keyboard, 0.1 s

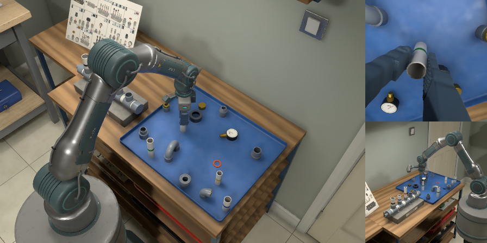R 15 1131 943, 0 100 0, -5 0 100, 24. Base. Camera 1209, 1 78 63, 100 -1 0

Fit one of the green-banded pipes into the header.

> a1 r9 w1 x24
